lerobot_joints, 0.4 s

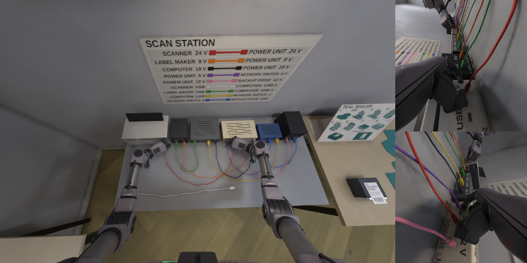R joints 12 14 63 77 -53 -133, 538 -251 52, 66 8 -74, 7 98 17, 5, tips 16 32 109, 22 60 109, 5 45 63, -12 43 56, -28 40 51. L joints 4 12 72 80 -44 -136, 521 234 53, 74 -2 -67, -14 97 -18, 6, tips 16 -31 109, 22 -60 109, 5 -45 62, -12 -43 56, -28 -41 51. Torso joints 604. Base. Head 0 66. Camera 220 0 934, 41 0 -91, 0 -100 0
{"right_j1.pos": 11.9, "right_j2.pos": 13.9, "right_j3.pos": 63.4, "right_j4.pos": 77.4, "right_j5.pos": -53.1, "right_j6.pos": -133.3, "right_grip.pos": 5, "right_thumb_x.pos": 16.0, "right_thumb_y.pos": 32.0, "right_thumb_z.pos": 108.7, "right_index_x.pos": 22.0, "right_index_y.pos": 59.5, "right_index_z.pos": 108.9, "right_middle_x.pos": 5.0, "right_middle_y.pos": 44.7, "right_middle_z.pos": 62.9, "right_ring_x.pos": -11.8, "right_ring_y.pos": 42.8, "right_ring_z.pos": 55.9, "right_little_x.pos": -27.7, "right_little_y.pos": 40.0, "right_little_z.pos": 50.9, "left_j1.pos": 4.4, "left_j2.pos": 12.0, "left_j3.pos": 71.6, "left_j4.pos": 79.9, "left_j5.pos": -44.4, "left_j6.pos": -136.4, "left_grip.pos": 6, "left_thumb_x.pos": 16.1, "left_thumb_y.pos": -31.3, "left_thumb_z.pos": 108.6, "left_index_x.pos": 22.0, "left_index_y.pos": -59.6, "left_index_z.pos": 109.0, "left_middle_x.pos": 5.0, "left_middle_y.pos": -45.2, "left_middle_z.pos": 62.2, "left_ring_x.pos": -11.8, "left_ring_y.pos": -42.9, "left_ring_z.pos": 56.0, "left_little_x.pos": -27.9, "left_little_y.pos": -40.7, "left_little_z.pos": 51.0, "t1.pos": 604.3, "forward.pos": 0.0, "left.pos": 0.0, "turn_left.pos": 0.0, "pan.pos": -0.1, "tilt.pos": 66.0}

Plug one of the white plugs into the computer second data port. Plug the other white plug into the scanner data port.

{"right_j1.pos": 1.4, "right_j2.pos": 16.4, "right_j3.pos": 82.9, "right_j4.pos": 73.6, "right_j5.pos": -53.5, "right_j6.pos": -121.5, "right_grip.pos": 5, "right_thumb_x.pos": 16.0, "right_thumb_y.pos": 31.7, "right_thumb_z.pos": 108.8, "right_index_x.pos": 22.0, "right_index_y.pos": 60.5, "right_index_z.pos": 109.9, "right_middle_x.pos": 5.0, "right_middle_y.pos": 43.8, "right_middle_z.pos": 73.2, "right_ring_x.pos": -11.6, "right_ring_y.pos": 40.4, "right_ring_z.pos": 65.1, "right_little_x.pos": -27.4, "right_little_y.pos": 37.7, "right_little_z.pos": 58.9, "left_j1.pos": -5.3, "left_j2.pos": 13.7, "left_j3.pos": 88.7, "left_j4.pos": 74.8, "left_j5.pos": -44.2, "left_j6.pos": -125.7, "left_grip.pos": 5, "left_thumb_x.pos": 15.1, "left_thumb_y.pos": -32.4, "left_thumb_z.pos": 108.6, "left_index_x.pos": 21.9, "left_index_y.pos": -60.0, "left_index_z.pos": 109.0, "left_middle_x.pos": 5.0, "left_middle_y.pos": -43.7, "left_middle_z.pos": 73.2, "left_ring_x.pos": -11.6, "left_ring_y.pos": -39.6, "left_ring_z.pos": 64.6, "left_little_x.pos": -27.1, "left_little_y.pos": -38.0, "left_little_z.pos": 58.2, "t1.pos": 604.3, "forward.pos": 0.0, "left.pos": 0.0, "turn_left.pos": 0.0, "pan.pos": -0.1, "tilt.pos": 66.0}
